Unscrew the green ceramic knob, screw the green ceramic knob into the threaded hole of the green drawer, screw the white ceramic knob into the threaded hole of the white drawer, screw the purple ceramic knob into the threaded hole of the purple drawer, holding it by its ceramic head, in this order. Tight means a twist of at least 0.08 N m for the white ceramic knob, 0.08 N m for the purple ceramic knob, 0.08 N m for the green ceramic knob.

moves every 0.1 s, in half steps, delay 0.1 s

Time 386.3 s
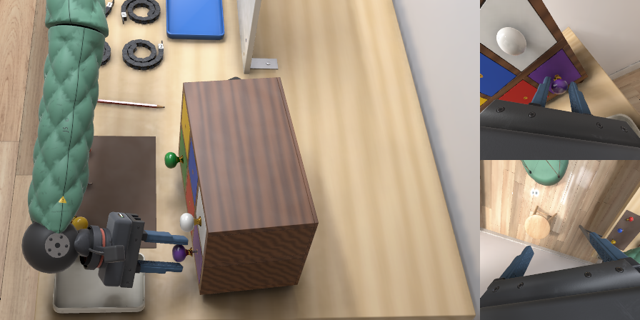C553 R356710441500600500579500562110e258663363 L508790417594531516495558418036e451712521

L498498502390464480500e496562511
L498496502390464480500
L496496499390464480500
L498496502388462480500e489564504
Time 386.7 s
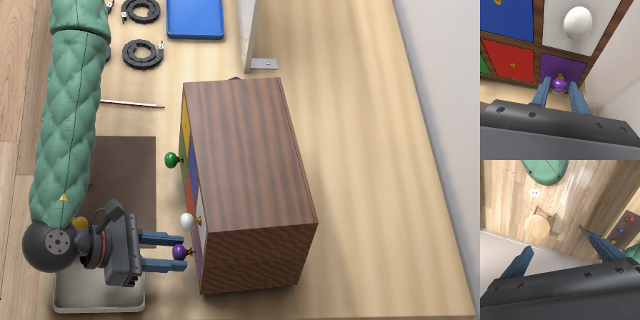C553 R356710441500600500579500562110e258663363 L508790417594532516523480405036e451723526

L498496500388462480500
L496496499388464480500
L496498501388464480500e486560499
L498496502390462480500
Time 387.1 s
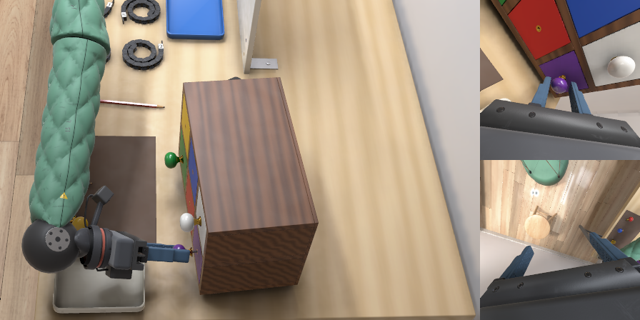C553 R356710441500600500579500562110e258663363 L508790418594531516535415460036e449735530

L496496499390462480500
L496498499394466481500e478560496
L496496501415474485500
L498494502443482489489
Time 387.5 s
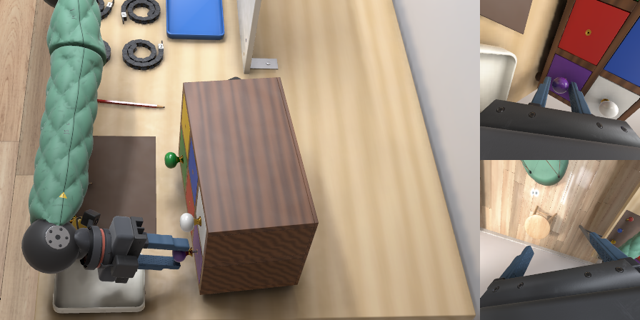C553 R356710441500600500579500562110e258663363 L508790417594532516524410537036e447745533

L498496500491496496500
L498496500532510504500
L496496499571524512500e507466477
L496496499598534518500
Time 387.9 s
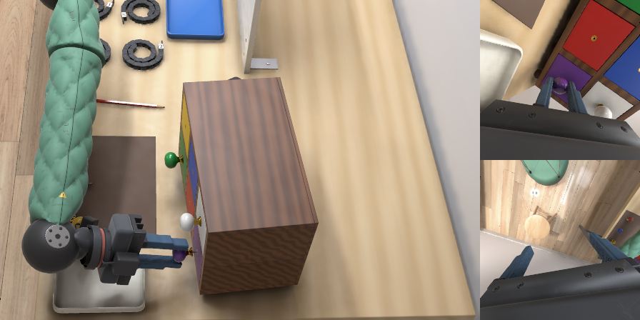C553 R356710441500600500579500562110e258663363 L508790418594531516528406520028e447743532

L498494500611536518500
L498494500613538518500e506450469
L498494500615538519500
L498494500615538519500
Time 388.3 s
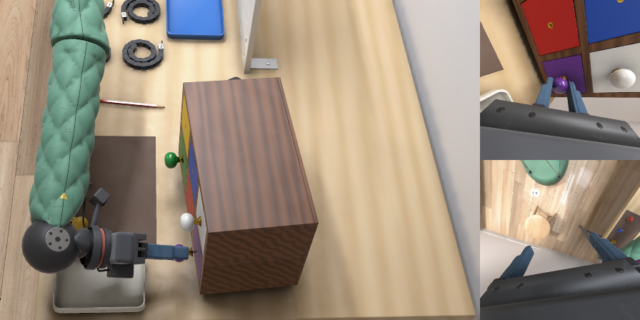C553 R356710441500600500579500562110e258663363 L508790418594531516534429439028e450731529

L498494500611538518500e500454461
L498494500613538518500
L498494500611538518500
L500494500613540518500e495454462
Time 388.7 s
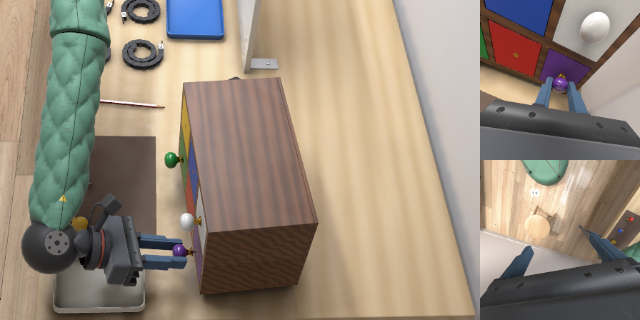C553 R356710441500600500579500562110e258663363 L508790418594531517517503401029e451720525

L500492498613540518500
L498494498611538518500
L498494498610538520500e489460455
L498494498612538520500
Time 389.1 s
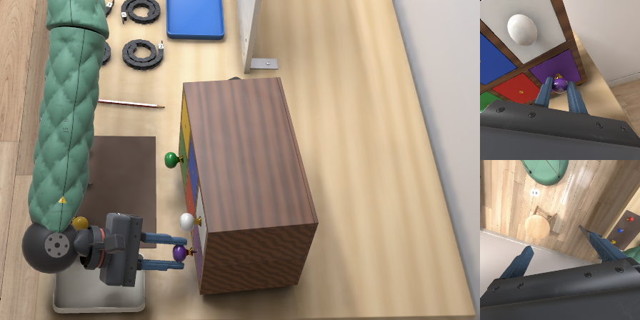C553 R356710441500600500579500562110e258663363 L508790418594530516490569428029e451712521

L498494498610538520500
L496494497611538518500e482460449
L496494499613538518500
L496494499605534517500
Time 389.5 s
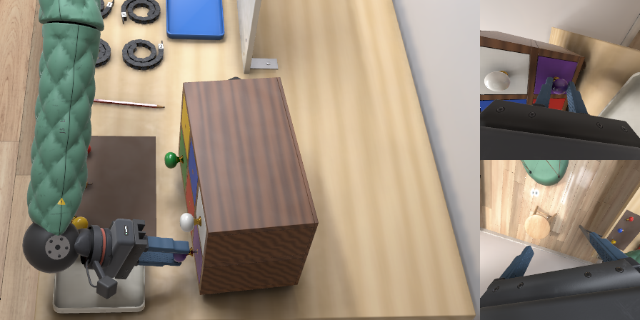C553 R356710441500600500579500562110e258663363 L509790418594531516467593516028e448698512

L496494499567522511500
hold
hold
hold
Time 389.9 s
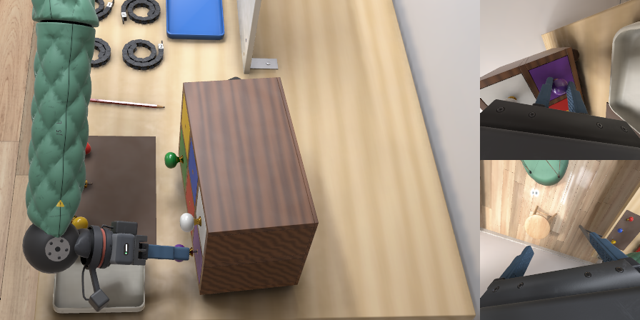C553 R356710441500600500579500562110e258663363 L508790418594531516465582545028e447694510

L498494500455486491508
L498494500409470484500e506550509
L498494502388462480500
L498496502388462480500
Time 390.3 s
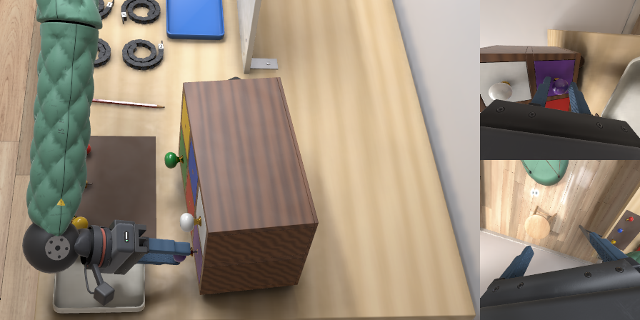C553 R356710441500600500579500562110e258663363 L508789417594531516470595491036e449700514

L498500502390464480500
L498498502388464480500
L498496502390464480500e499558514
L498496502388464480500
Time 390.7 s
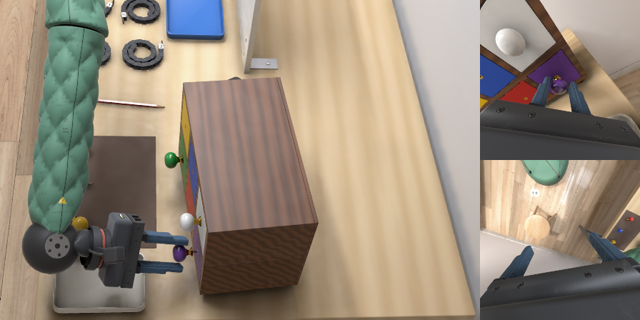C553 R356710441500600500579500562110e258663363 L508790417594531516495558419036e451712521

L496496501390464480500
L498498502388462480500
L498496500388462480500e491562504
L498498502388464480500
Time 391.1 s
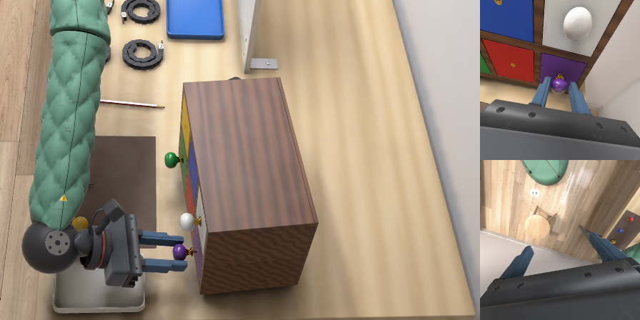C553 R356710441500600500579500562110e258663363 L508790417594531517524479405036e451723526

L498496502388464480500
L498496502388464480500e486562499
L496496499390464480500
L496496499390464480500
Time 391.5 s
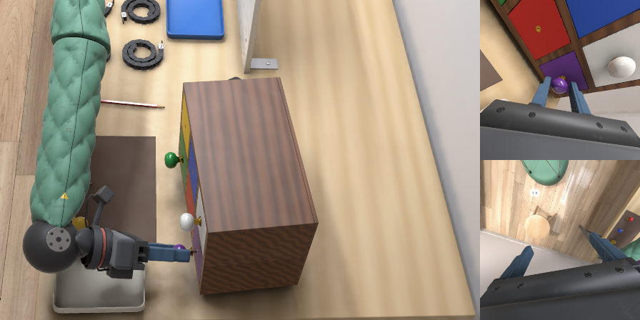C553 R356710441500600500579500562110e258663363 L509790417594531516535416459036e449734530

L496498501387462482500e482560498
L496496499394466481500
L496496499416472483500
L496498501443482489489
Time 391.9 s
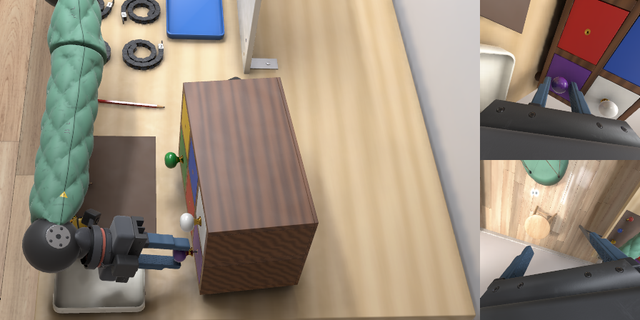C553 R356710441500600500579500562110e258663363 L508790417594531516524410537036e447745533

L498494502490498498500
L498494502532510504500e500486480
L498496500571522512500
L498496500598532518500
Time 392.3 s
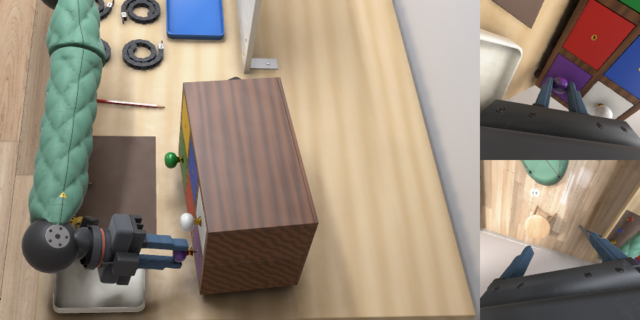C553 R356710441500600500579500562110e258663363 L508790417594531516526408529028e447745533

L498496500609538518500e508450471
L498494502613538518500
L498494502613538518500
L498494500613538518500e501452464
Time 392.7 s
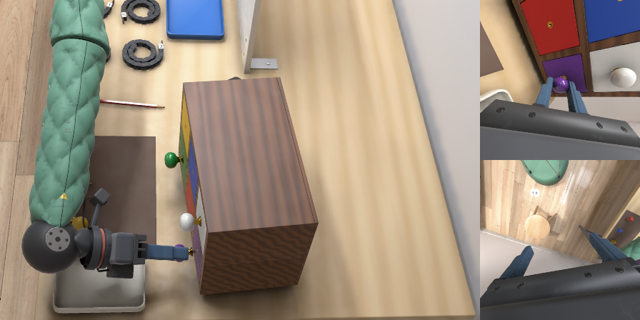C553 R356710441500600500579500562110e258663363 L508790417593532516535429439029e450731529

L498492500611538516500
L498492500613538517500
L500492500611538518500e496456458
L500492498613538518500e494454458
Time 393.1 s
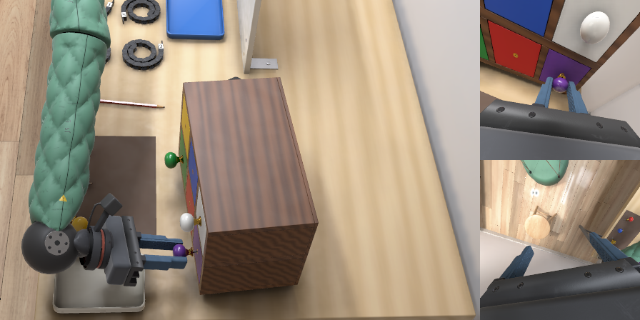C553 R356710441500600500579500562110e258663363 L508790418594531517520493402029e451723526

L500492498611538518500e492456458
L498494498611538518500e490456459
L498494498610538520500
L498494498612538520500
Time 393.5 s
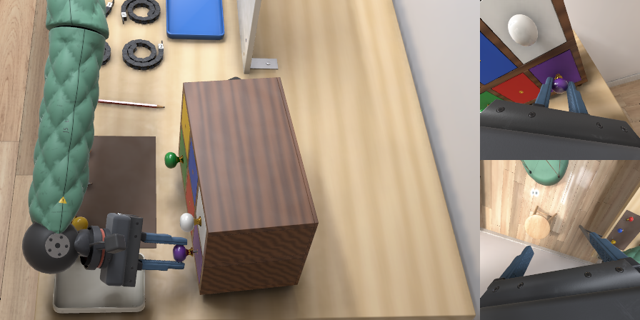C553 R356710441500600500579500562110e258663363 L509790418594531516487575436028e450708519

L498494498610538520500
L496494497615538519500e482458449
L496494499611538518500
L496494497597532515510
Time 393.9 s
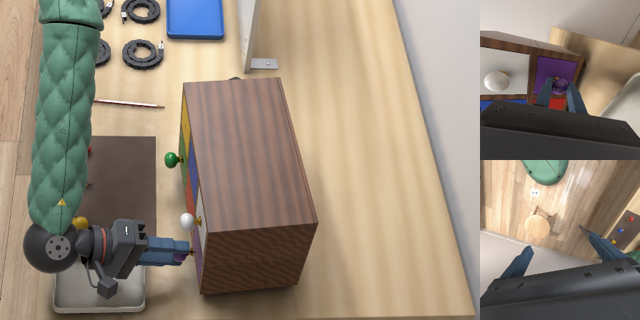C553 R356710441500600500579500562110e258663363 L509790418594531516468595506028e449700514

L496494499520506504508
L496494499437480489500
Re505512497 L499498504395466483500e507560516
L500496502386464479500
